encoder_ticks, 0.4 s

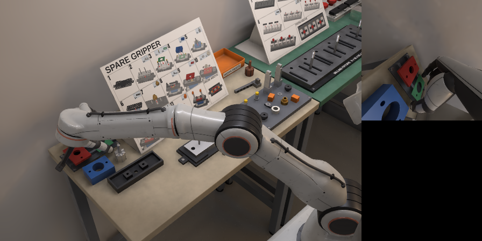R joints -39 44 58 -72 79 15, 741 320 26, 6 -55 -84, 100 10 1, 62, tips 21 10 177, 21 123 178, 9 62 105, -14 57 94, -31 55 85. Torso joints 345. Base. Camera -169 690 942, 58 -46 -67, -65 -76 -4
1607,2549,2704,1231,2944,2224,62,21,10,177,21,123,178,9,62,105,-14,57,94,-31,55,85,345,0,0,2048

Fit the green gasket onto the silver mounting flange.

1607,2551,2704,1232,2941,2227,57,21,15,177,21,118,178,9,62,105,-14,57,94,-30,56,85,345,0,0,2048
